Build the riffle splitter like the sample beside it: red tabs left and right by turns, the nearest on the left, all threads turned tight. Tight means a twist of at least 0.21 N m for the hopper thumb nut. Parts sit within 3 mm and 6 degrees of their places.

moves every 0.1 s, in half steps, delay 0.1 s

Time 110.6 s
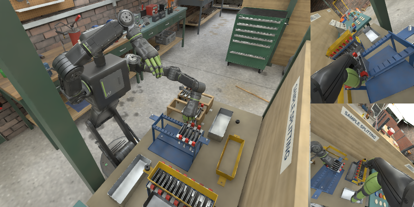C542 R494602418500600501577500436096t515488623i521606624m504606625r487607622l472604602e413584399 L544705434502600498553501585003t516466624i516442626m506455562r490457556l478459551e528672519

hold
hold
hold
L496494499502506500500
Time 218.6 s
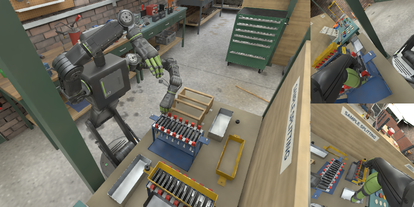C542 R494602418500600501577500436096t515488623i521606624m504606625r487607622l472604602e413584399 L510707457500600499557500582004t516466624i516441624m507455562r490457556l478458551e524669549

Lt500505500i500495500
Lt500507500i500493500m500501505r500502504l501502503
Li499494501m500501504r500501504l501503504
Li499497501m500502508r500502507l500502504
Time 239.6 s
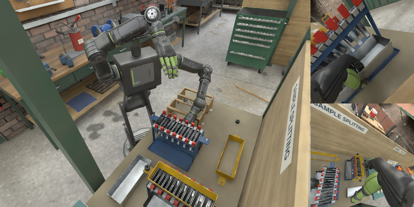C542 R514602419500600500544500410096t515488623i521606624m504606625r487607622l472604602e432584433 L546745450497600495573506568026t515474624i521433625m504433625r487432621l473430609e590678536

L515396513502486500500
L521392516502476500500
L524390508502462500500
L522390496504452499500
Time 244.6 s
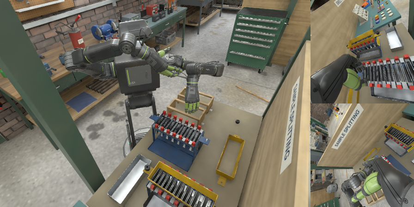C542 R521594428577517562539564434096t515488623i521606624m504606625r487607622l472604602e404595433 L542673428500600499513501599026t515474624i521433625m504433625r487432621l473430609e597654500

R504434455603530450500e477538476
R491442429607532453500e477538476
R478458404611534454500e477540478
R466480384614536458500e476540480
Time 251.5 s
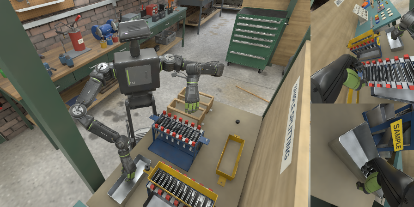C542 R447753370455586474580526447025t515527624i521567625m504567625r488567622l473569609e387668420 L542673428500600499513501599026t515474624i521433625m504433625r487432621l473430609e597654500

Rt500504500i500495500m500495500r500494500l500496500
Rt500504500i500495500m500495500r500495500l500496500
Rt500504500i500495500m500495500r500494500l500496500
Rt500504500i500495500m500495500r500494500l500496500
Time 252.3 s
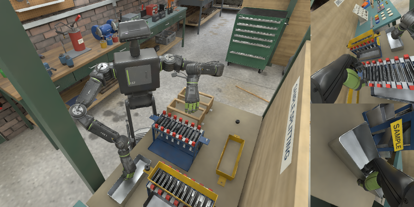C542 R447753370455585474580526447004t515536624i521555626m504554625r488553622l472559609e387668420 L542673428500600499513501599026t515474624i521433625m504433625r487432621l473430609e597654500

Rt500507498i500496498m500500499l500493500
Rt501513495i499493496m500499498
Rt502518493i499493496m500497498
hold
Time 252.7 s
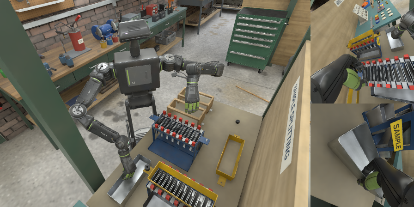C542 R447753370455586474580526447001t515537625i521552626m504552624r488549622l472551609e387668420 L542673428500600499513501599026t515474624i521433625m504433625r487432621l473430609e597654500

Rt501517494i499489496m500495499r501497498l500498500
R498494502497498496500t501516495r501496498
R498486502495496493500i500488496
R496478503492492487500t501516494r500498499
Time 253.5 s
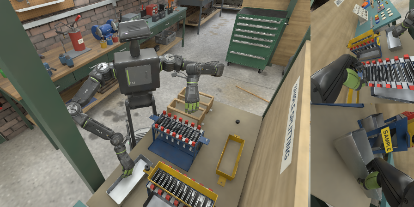C542 R447747370469588463587511452000t516539624i522552626m504551625r487550622l472549609e378668424 L542673428500600499513501599026t515474624i521433625m504433625r487432621l473430609e597654500

R499440504494494489500r501497498l502498499e473474509
R500424502e486458499
R500404500
R500388502
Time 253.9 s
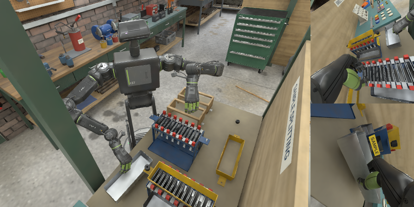C542 R447735370479588457590500457000t516539624i522553626m504551625r488549622l472549609e370661427 L541673428500600499513501599026t515474624i521433625m504433625r487432621l473430609e597654500

R498378502
R500374502m501495497r500498499l501500500
R502374502498498500500e493436505
R513382506500488500500e495436505
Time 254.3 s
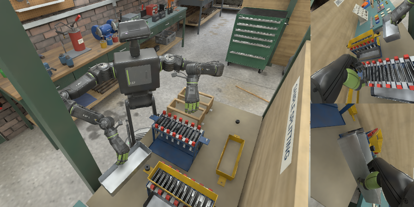C542 R447709370479588457590500457000t516539624i522553626m504551625r488549621l472549609e366648428 L541673428500600499513501599026t515474624i521433625m504433625r487432621l473430609e597654500

R528388509500472500500
R541412511500458500500
R550448515500450500500
R554478516500446500500
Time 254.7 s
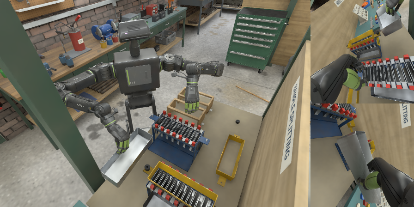C542 R453686371488588454597501475000t516539624i522553626m504551625r487549622l473550609e367636428 L542673428500600499513501599026t515474624i521433625m504433625r487432621l473430609e597654500

R554492514500444500500
R554498514500444500500
R554498514500444498500t499515495
R554496514500444498500
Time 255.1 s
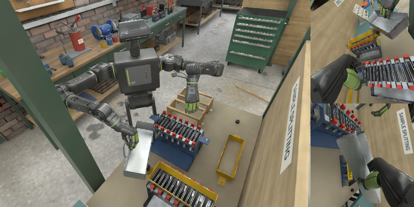C542 R466684374507588453599501516000t516539624i522553626m504551625r487549622l473550609e373638424 L542673428500600499513501599026t515474624i521433625m504433625r487432621l473430609e597654500

R554496514498444500500
R556498514498444500500
R556498514500444500500e572518474
R553498512500446498500e581514475
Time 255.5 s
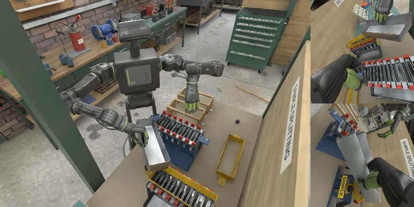C542 R479684377525588460583502556000t516539624i522553626m504551625r487549622l473550609e385644418 L542673428500600499513501599026t515474624i521433625m504433625r487432621l473430609e597654500

R555498512500446498500e591514477
R553516512500446500500e599518483
R551544511500448500500e604526490
R538576507500460500500e589536497
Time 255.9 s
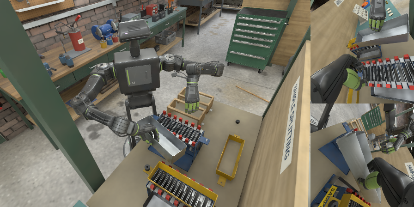C542 R492686380539588474553501585000t516539624i522553626m504551625r487549622l473550609e404647414 L542673428500600499513501599026t515474624i521433625m504433625r487432621l473430609e597654500

R522602506500476500500
R505608503498490500500i498488495m500494496l500499499
R496596503
R494576501
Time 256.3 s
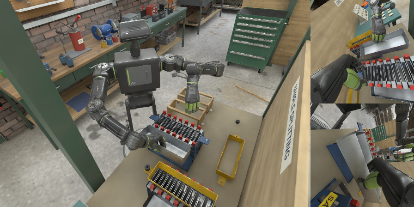C542 R499707381543589483534501594000t516539624i522553626m504551625r487549622l472550609e418658414 L542673428500600499513501599026t515474624i521433625m504433625r487432621l473430609e597654500

R496554503
R498534502
R498516502
R496506503
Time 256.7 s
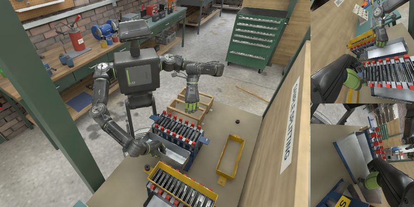C542 R499721381543589483534502594000t516539624i521552626m504551624r487549622l472550609e420665416 L542673428500600499513501599026t515474624i521433625m504433625r487432621l473430609e597654500

hold
hold
hold
hold
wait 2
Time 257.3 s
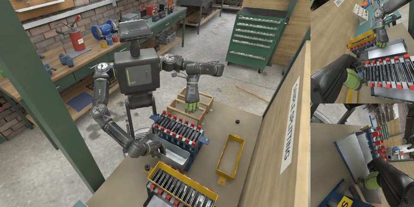C542 R498722381543589483534502594000t516539624i521552626m504551624r487549621l472550609e420666416 L542673428500600499513501599026t515474624i521433625m504433625r487432621l473430609e597654500

R496494503
Rm501493496r500499500
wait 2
R503512516502498498500t499515494r501498499e502502502
R510530531
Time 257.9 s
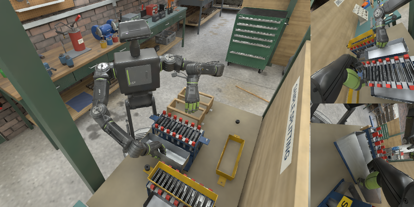C542 R498722381543589483534502594000t516539624i521552626m504551624r487549622l472550609e420666416 L542673428500600499513501599026t515474624i521433625m504433625r487432621l473430609e597654500

R518546539
R520556543
R520558539
R513552528
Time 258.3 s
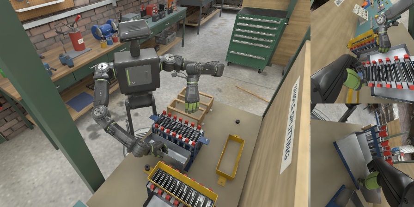C542 R502732389544588483533501594000t515539624i521552626m504550624r488549622l472550609e420671417 L542673428500600499513501599026t515474624i521433625m504433625r487432621l473430609e597654500

R507538517
R501526508
R498516502
R498506502
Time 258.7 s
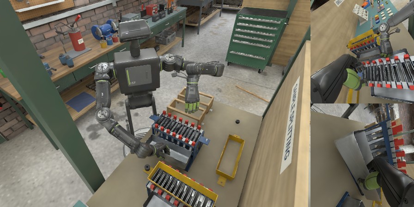C542 R505742392544588483533501594000t515538624i521552626m504550624r488550622l472550609e423676420 L542673428500600499513501599026t515474624i521433625m504433625r487432621l473430609e597654500

R498500502
R496498503
hold
hold
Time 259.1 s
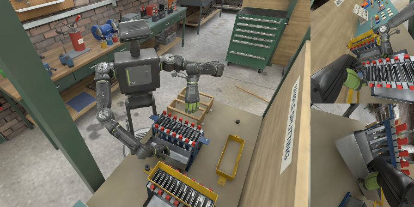C542 R505744392544588483533501594000t515538624i521552626m504550624r488550622l472550609e423677420 L542673428500600499513501599026t515474624i521433625m504433625r487432621l473430609e597654500

R499500504498508498500
R499502506498514498500e481500497
R497502505500512498500
Ri499491496r500498499
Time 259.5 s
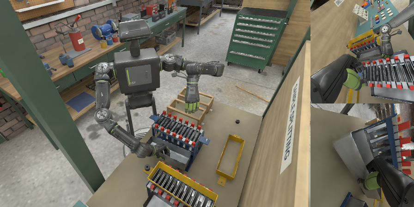C542 R505744393543588480539502592000t515538624i521551625m504550624r488550622l472550609e421677420 L542673428500600499513501599026t515474624i521433625m504433625r487432621l473430609e597654500

R499498504500502498500l500499500
hold
hold
hold
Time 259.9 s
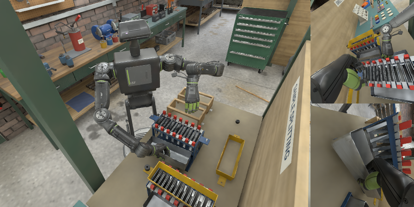C542 R505745393543588479540502591000t515537624i521551625m504550624r487550622l472550609e419678420 L542673428500600499513501599026t515474624i521433625m504433625r487432621l473430609e597654500

R498496502502506500500
R503498504502512500500
R503498504500510500500
R501496504500506500500
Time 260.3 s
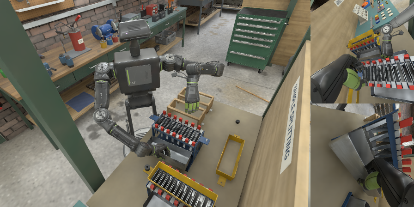C542 R506745393542588477545502589000t515537624i521550625m504550624r487550622l472550609e419678420 L542673428500600499513501599026t515474624i521433625m504433625r487432621l473430609e597654500

R498496502
Ri499493497
hold
hold
R500498502502508500500
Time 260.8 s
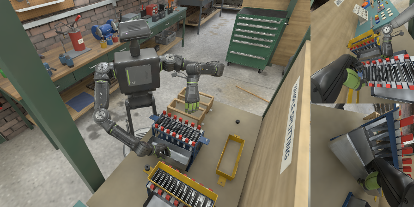C542 R506745393542588476546502589000t515537624i520550625m504550624r487550622l472550609e418678420 L542673428500600499513501599026t515474624i521433625m504433625r487432621l473430609e597654500

R502500502502514500500
R500500502500512500500
R498498502500508500500
Ri500494498
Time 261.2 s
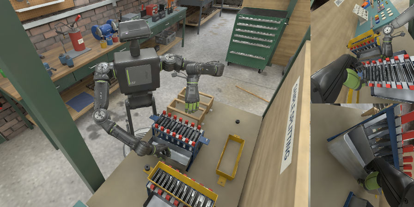C542 R506746393540588474552502585000t515537624i520550625m504550624r487550622l472550609e417678420 L542673428500600499513501599026t515474624i521433625m504433625r487432621l473430609e597654500

R498496500
hold
R498496502
R498498502
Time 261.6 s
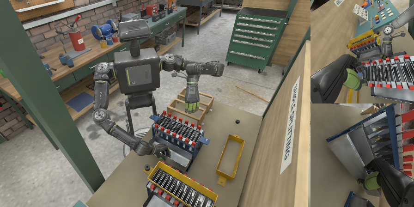C542 R506746393539588474553502585000t515537624i521550625m504550624r487550622l472551609e417678420 L542673428500600499513501599026t515474624i521433625m504433625r487432621l473430609e597654500

R501508508500504498500
R507518513500508498500
R512518518500510498500
R515514524
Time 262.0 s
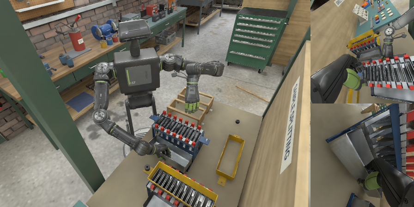C542 R507748394539588472556502583000t515537624i521550625m504550624r487550622l472550609e417680421 L542673428500600499513501599026t515474624i521433625m504433625r487432621l473430609e597654500

R515506526500504500500e508500499
R515500526500502500500e507496497
R510498521
R505498515
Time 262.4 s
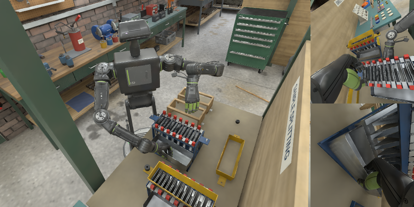C542 R510751398538588471558502581000t515537624i521550625m504550624r487550622l472549609e417680421 L542673428500600499513501599026t515474624i521433625m504433625r487432621l473430609e597654500

hold
Rt501518494i499495498l501499500
hold
R499498504
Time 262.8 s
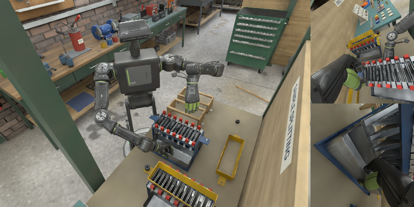C542 R511751400538588471558502581000t514536625i520549625m504550624r487550622l472550609e418680421 L542673428500600499513501599026t515474624i521433625m504433625r487432621l473430609e597654500

hold
R497498507
R495496507
Rt502518493i500496498
hold
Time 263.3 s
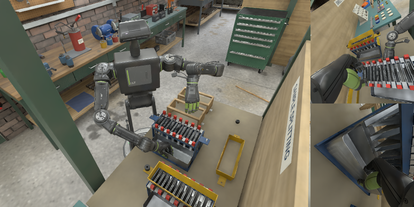C542 R511751400538588471558502581000t514536625i520549625m504549624r487550622l472550609e417681421 L542673428500600499513501599026t515474624i521433625m504433625r487432621l473430609e597654500

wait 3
R497498505t501509497i500498499m500497498r500499500l500499500
Rt500500501i500500501m500499500r500500501l500500501
Rt500498500i500502500m500502500r500502500l500503500
Rt500497500i500504500m500505500r500505500l500504500
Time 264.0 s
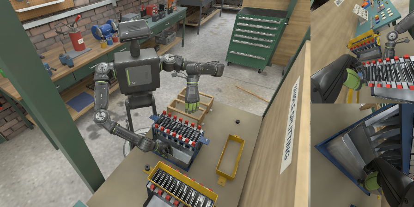C542 R511751400538588471558502581000t515535625i521550625m504549624r487550622l472549610e417681421 L542673428500600499513501599026t515474624i521433625m504433625r487432621l473430609e597654500

Rt500492498i500512499m500514500r500516499l499516500
Rt501489499i500516500m500515501r500514500l500517500
Rt501492499i500514500m500512501r501509499l500514500
Rt500498500m500506501r500506500l501507499
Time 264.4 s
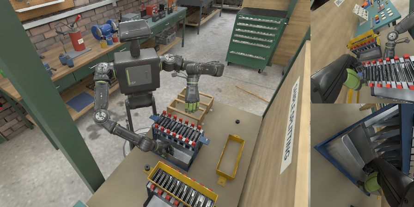C542 R511751401538588471558502581018t515527624i520559625m504561624r487562622l471562610e417681421 L542673428500600499513501599026t515474624i521433625m504433625r487432621l473430609e597654500

Rt500502500i501503500r500503500
hold
Rt500502500
R498498502l500501500
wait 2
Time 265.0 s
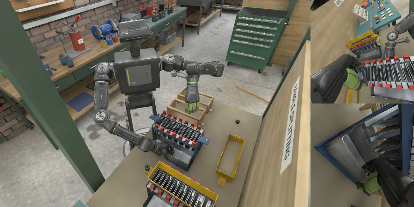C542 R511751400538588471558502581025t515526624i521567625m504567625r487567622l472570609e417681421 L542673428500600499513501599026t515474624i521433625m504433625r487432621l473430609e597654500

Rt500504500i500496500m500496500r500495500l500495500
hold
Rt500504500i500496500m500496500r500494500l500495500
Rt500504500i500496500m500496500r500494500l500495500
Ri500496500m500496500r500494500l500495500
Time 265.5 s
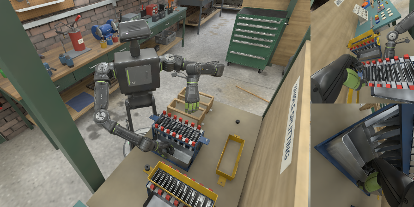C542 R511751401538588471558502581017t515530624i521563625m504563625r487562622l472565609e417681421 L542673428500600499513501599026t515474624i521433625m504433625r487432621l473430609e597654500

Rt500503500i500495500m500496500r500494500l501495500
Rt500504500i500495500m500496500r500494500l501495500
Rt500499500i500495500m500496500r500494500l500495500
Ri500495500m500496500l500495500
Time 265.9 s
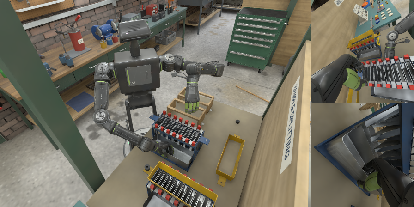C542 R511751400538588471558502581010t515533624i521557625m504558625r487555622l473558609e417681421 L542673428500600499513501599026t515474624i521433625m504433625r487432621l473430609e597654500

Ri500495500m500495500l500495500
Ri500495500m500495500
Rt500502500i500499500m501500500
Rt500508499i499497499m500500499
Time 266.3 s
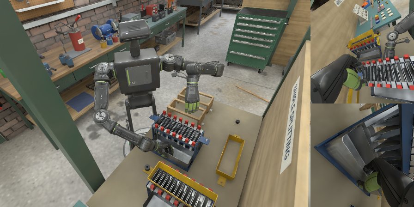C542 R511751401538588471558502581006t515531624i521552626m504552625r487551622l473553609e417681421 L542673428500600499513501599026t515474624i521433625m504433625r487432621l473430609e597654500

Rt500506500i500499500m500498500
Rt500504499i500498499m500499500r500496500l500496500
Rt501509497i500496498m500498499
Rt502515495i499493497m500498499
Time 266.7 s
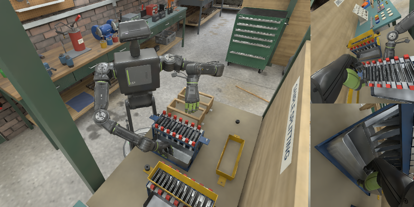C542 R511751400538588471558502581002t515534624i521550625m504551625r487550622l472551609e417681421 L542673428500600499513501599026t515474624i521433625m504433625r487432621l473430609e597654500

Rt502517494i499493497m500497498r501496498
Rr501496498
Ri499493497m500498499
hold
R500498502
R504498499
R506498499500500500500
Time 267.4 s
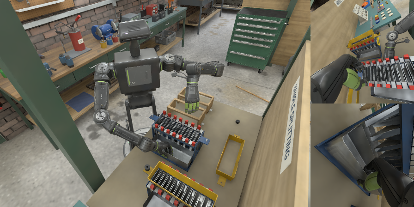C542 R511751400538588471558502581000t515535624i520548624m504549624r487549622l472549609e417681421 L542673428500600499513501599026t515474624i521433625m504433625r487432621l473430609e597654500

hold
hold
Ri500494498
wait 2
R497498505t501517495
R493498505
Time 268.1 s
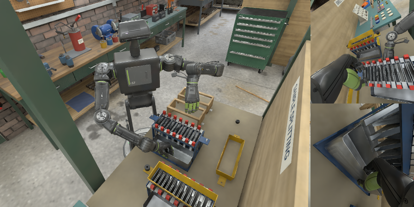C542 R512751400538588471558502581000t515535624i521548625m504549624r487549622l472549609e418681421 L542673428500600499513501599026t515474624i521433625m504433625r487432621l473430609e597654500

Rt501517494
hold
R497498505
Rr501496498
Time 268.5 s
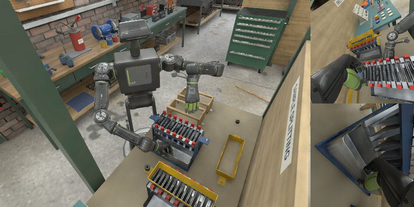C542 R511751400538588471558502581000t515535624i521548625m504550624r487549622l472549609e417681421 L542673428500600499513501599026t515474624i521433625m504433625r487432621l473430609e597654500

hold
hold
hold
R497498505
hold
R497498505
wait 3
Rt501508498i499497499m500499500r500498499
Rt500501500i500499500m500499500r500499500
Rt500498500i500502500m500502500r500502500l500503500
Rt500496500i501507501m500505500r500505500l499505500
Rt501491499i501517499m500514500r500515499l500513500
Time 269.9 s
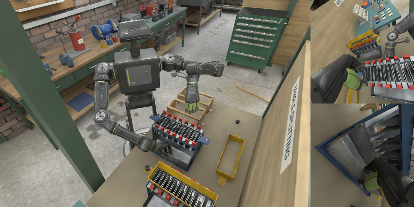C542 R511751401538588471558502581001t514533625i521549625m504549624r487549622l473549609e417681421 L542673428500600499513501599026t515474624i521433625m504433625r487432621l473430609e597654500

Rt501488499i501522499m500515501r500518500l500516500
Rt501493500i500516499m500512501l500513500
Rt500500501i499507500l500508500
Rl500505500
